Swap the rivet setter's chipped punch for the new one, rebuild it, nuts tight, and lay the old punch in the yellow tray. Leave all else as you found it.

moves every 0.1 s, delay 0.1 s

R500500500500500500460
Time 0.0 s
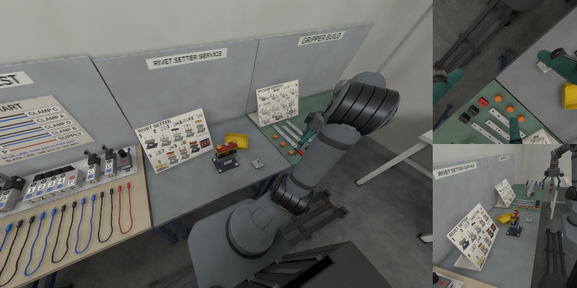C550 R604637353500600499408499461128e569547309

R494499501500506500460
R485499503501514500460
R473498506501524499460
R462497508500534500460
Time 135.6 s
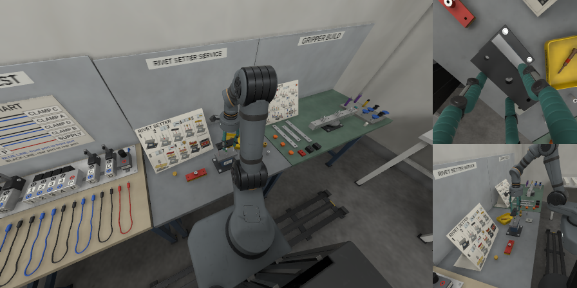C550 R515659381500600499460500592060e522549336

R500513499501500500500
R500517500
R500521500
R500523500
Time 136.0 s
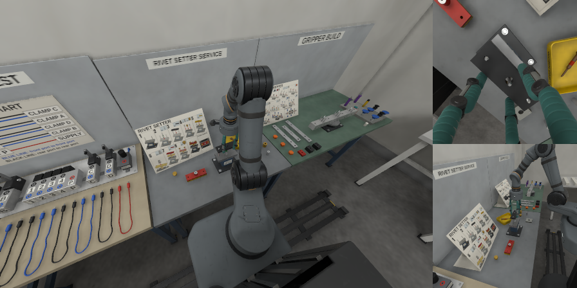C550 R515666381500600500460500592060e521550340

R500523500
R500521500
R500516500
R500510500
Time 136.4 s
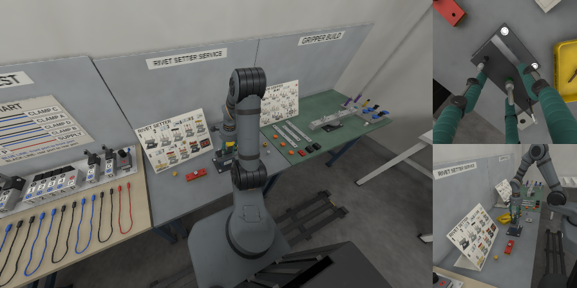C550 R515677381500600500460500592060e520554347

R500504500
hold
hold
R499501500500500500516
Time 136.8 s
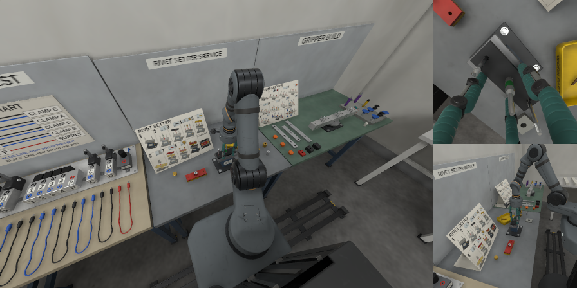C550 R515679382500600500460500592060e520556350

hold
R500501500
hold
hold
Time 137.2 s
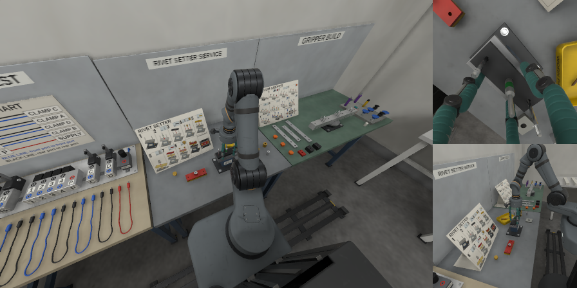C550 R515680381500600500460500592073e520556350

hold
R500495500
R500486500
R500475500
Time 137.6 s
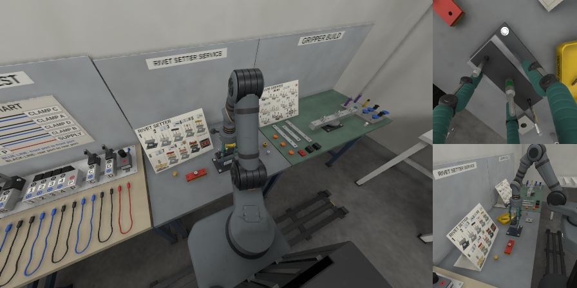C550 R515679381500600500460500592076e520555349

R500464500
R500459500e508487472
R500458499
R504460501499500500467
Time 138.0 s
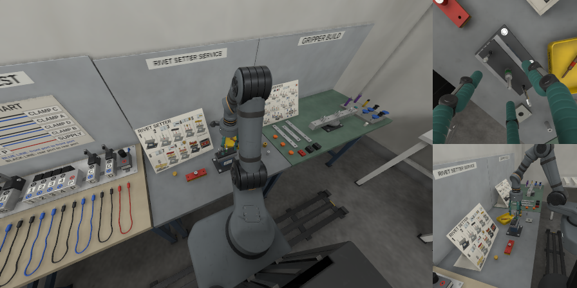C550 R515664382500600501460499592076e522550339

R510463506
R521476512
R534497518
R541513522
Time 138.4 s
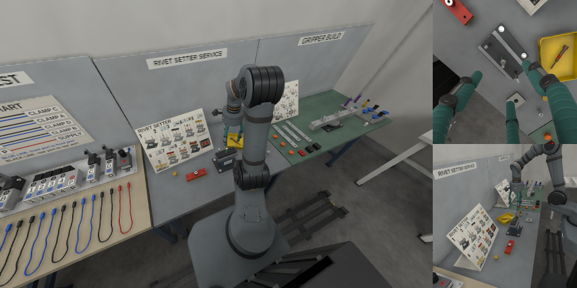C550 R520649384500600500460500592075e526547332

R543519524
R542519523
R541520522
R541520522
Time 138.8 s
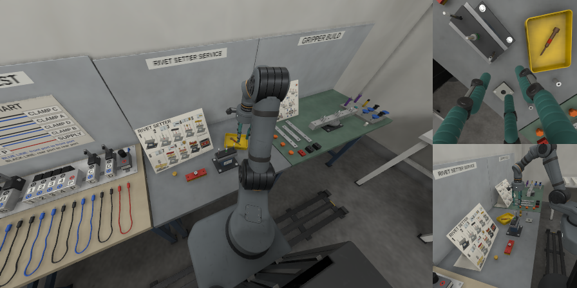C550 R537656393499600499460501592044e535552343

R541520523
R542520523
R542520522
R541520522
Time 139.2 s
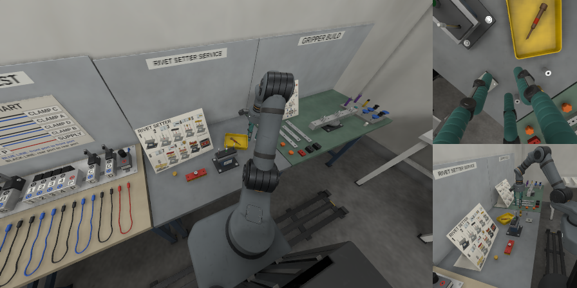C550 R555665403499600499460501592043e546561354

R541520523
R541520523
R541521523
R538525521
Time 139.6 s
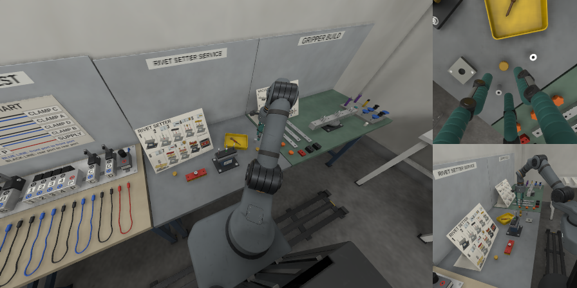C550 R571673411499600499460501592043e557573363

R531532517
R521534512
R512530507
R504520504
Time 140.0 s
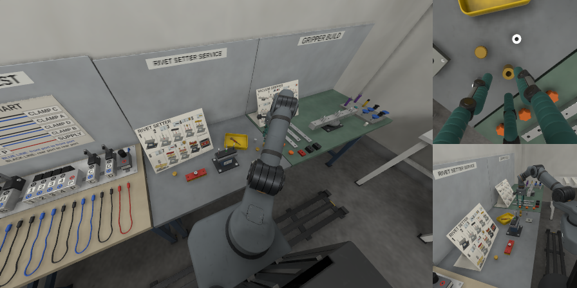C550 R587687419499600498460501592043e566590370

hold
R500501501501500499500
hold
hold
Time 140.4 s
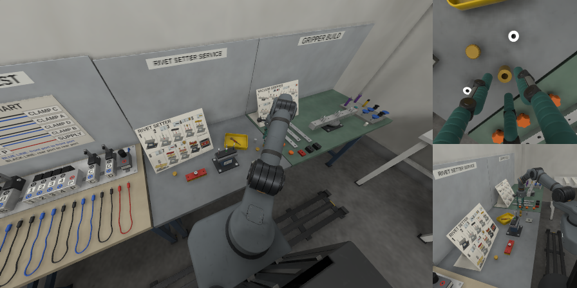C550 R588692420499600499460500592043e567594371

R500508501
R500516500
R501520499
R501520500
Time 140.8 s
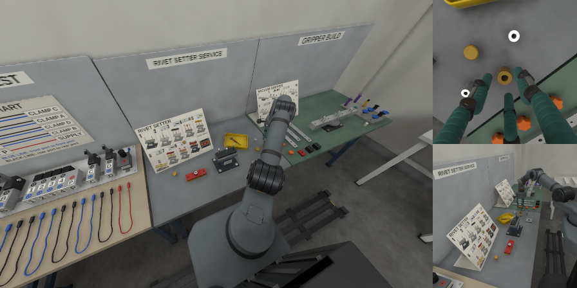C550 R588696420500600500460500592043e567596372

R500517500
R500512500
R500506500
hold
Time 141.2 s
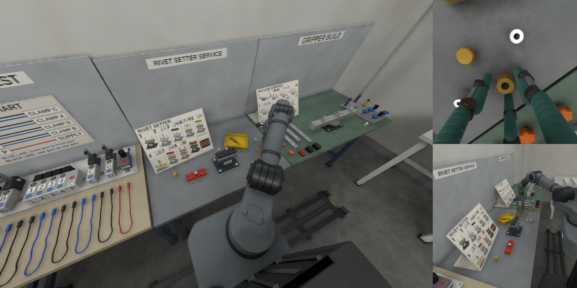C550 R588703420500600499460500592043e568600373

hold
R500500500501500500474
hold
hold
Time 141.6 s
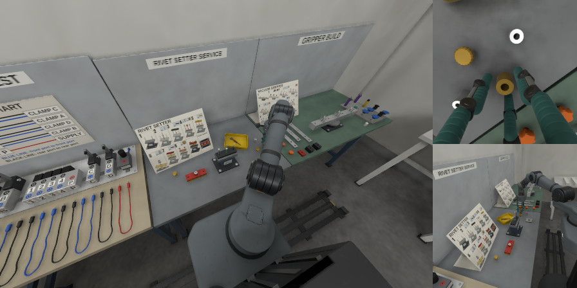C550 R588704420500600500460500592042e568600373

hold
hold
hold
hold
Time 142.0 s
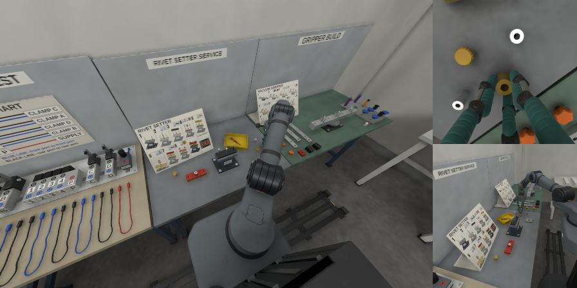C550 R588704420500600500460499592026e568600373

hold
hold
hold
R500491500
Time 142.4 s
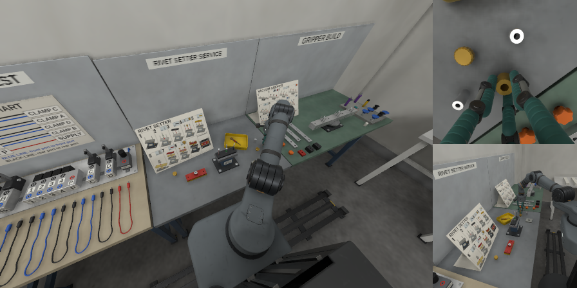C550 R588704420500600500460499592026e568600373

R500481500
R500471500
R498466498
R490466494499500500500
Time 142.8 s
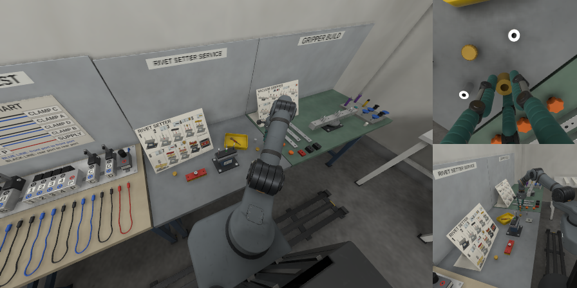C550 R588694420500600501460499592026e567595371

R479469489
R469473485
R462475482e479464485
R460476480
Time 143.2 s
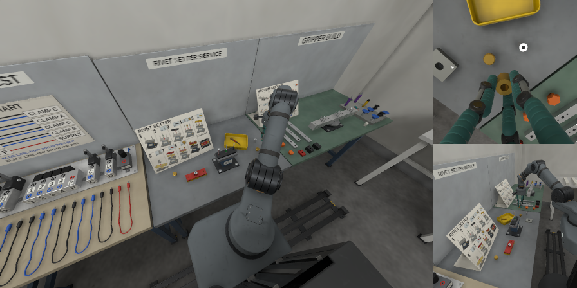C550 R578681415500600501460499592026e561580367

R461477480
R460477480
R460477480
R460477480
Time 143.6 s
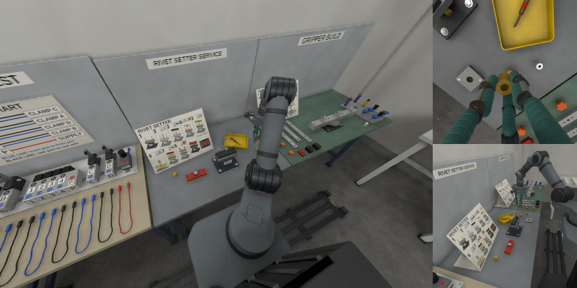C550 R561671406500600501460499592026e551566359

R460477480
R460477481
R460476481
R461476480
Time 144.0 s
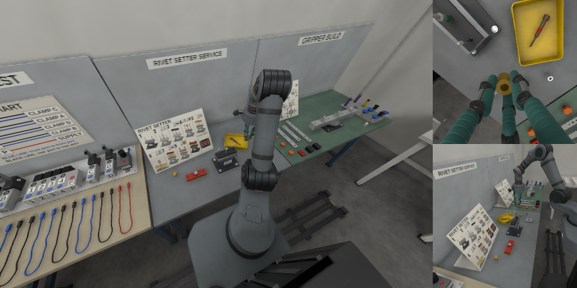C550 R544661398500600501460499592026e540556349

R461477480
R460477480
R460479480
R461488481
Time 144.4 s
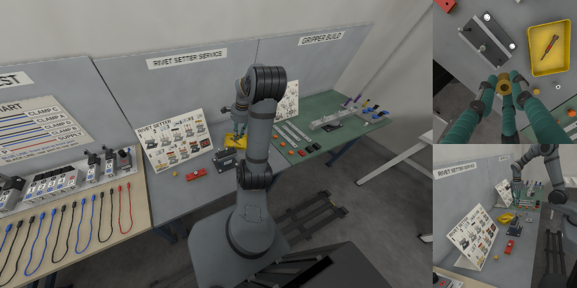C550 R526650389500600501460499592026e530549338

R465499483
R477511490
R490518496
R498513499
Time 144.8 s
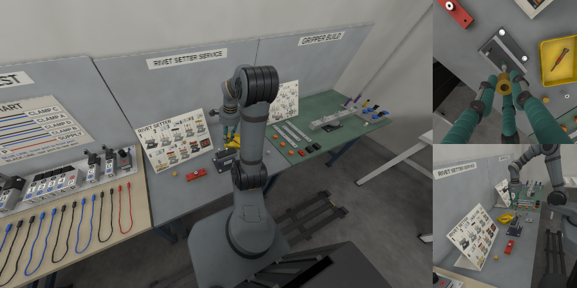C550 R514652384501600500460500592026e523548333

R500504500
hold
hold
R500506500
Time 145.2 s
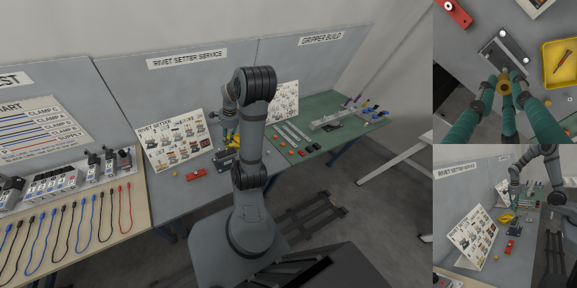C550 R514654384500600500460500592026e522548335

R500512500
R500513500
R500511500
R500512500
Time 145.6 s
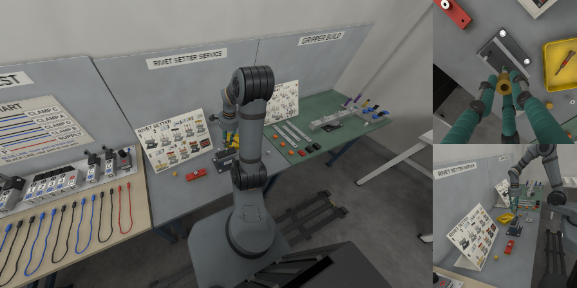C550 R514659383500600500460500592026e522549337

R500515500
R500519500
R500521500
R500521501
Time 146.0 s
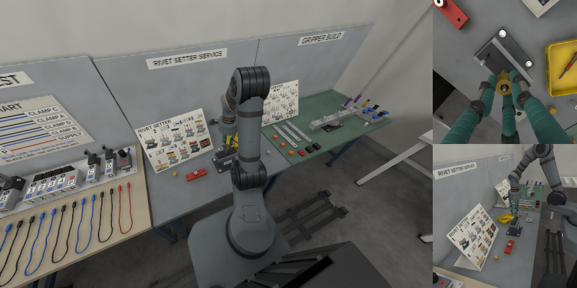C550 R514666383500600500460500592026e521551341

R500519500
R500515500
R500510500
R500505499
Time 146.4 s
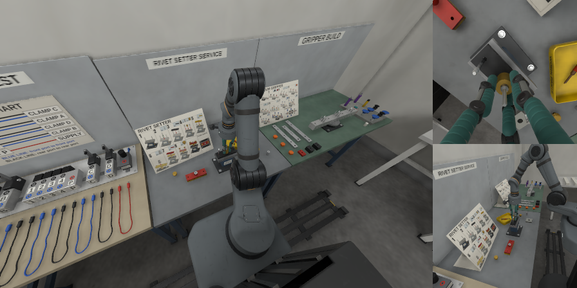C550 R514674384500600500460500592026e520554347

hold
hold
R500503500500500500517
hold
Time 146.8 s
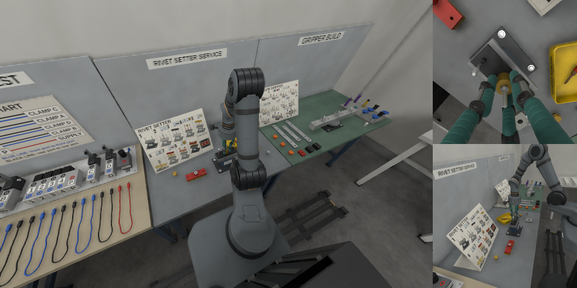C550 R514674384500600500460500592026e519554347

hold
hold
hold
hold
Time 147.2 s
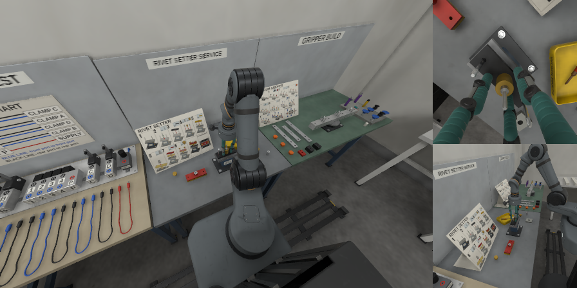C550 R514675384500600500460500592043e519554348

R500496500
R500489500
R500480500
R500472499
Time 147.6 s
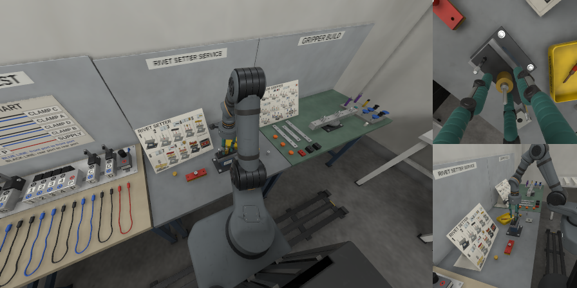C550 R514672384500600500460500592043e520553346

R500468500
R500467500e507492481
R507472505499500500490
R519481514
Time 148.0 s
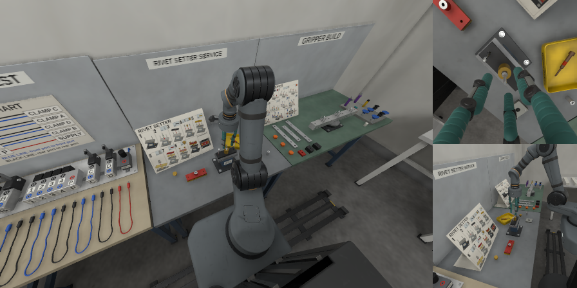C550 R514658384500600501460499592043e522549337

R529493524
R537502531
R540507533
R541508532
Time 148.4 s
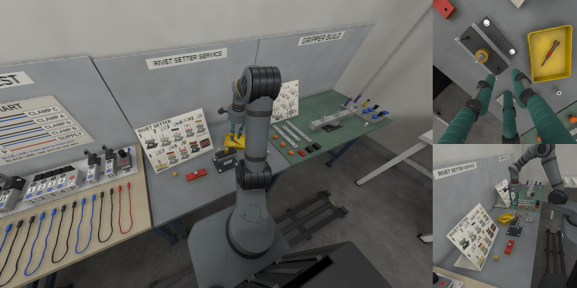C550 R528655395500600500460500592033e528551342

R541508532
R541508533
R540508533
R540509533
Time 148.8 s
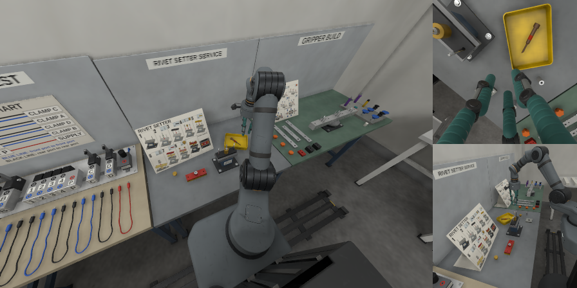C550 R545659409500600499460501592033e538559354

R540513532
R538519531
R534526528
R529535524
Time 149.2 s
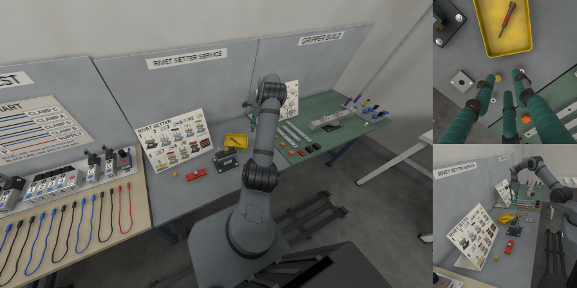C550 R560664421499600499460501592033e548573366

R522542519
R515546514
R508543509
R503535505
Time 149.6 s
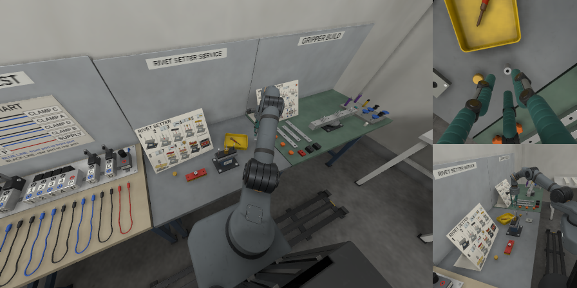C550 R571684429499600499460501592033e555592375

R501523503
R500509501
hold
hold
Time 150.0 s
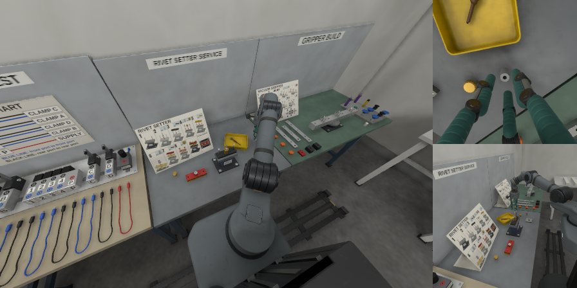C550 R572692429500600500460500592033e556598377

hold
hold
R500508500
R501514500
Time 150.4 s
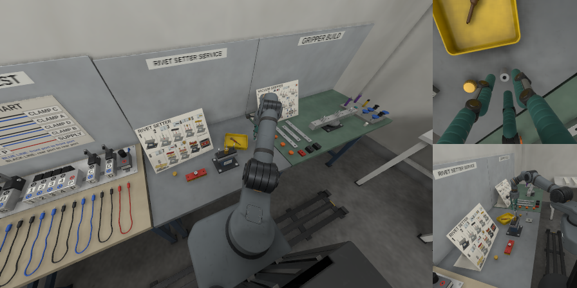C550 R572693430500600500460500592033e556598376

R501517500
R501517500
R500514500
R500510500
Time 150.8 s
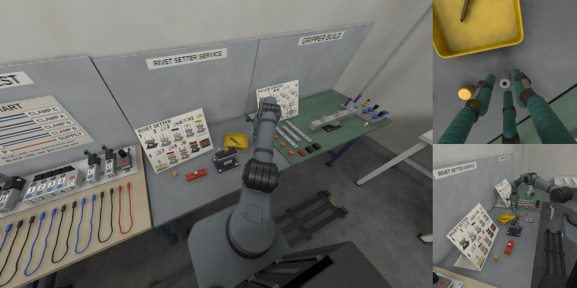C550 R572700429500600500460500592033e556602377

R500505500
R500502500
hold
R500500500500500500476
hold
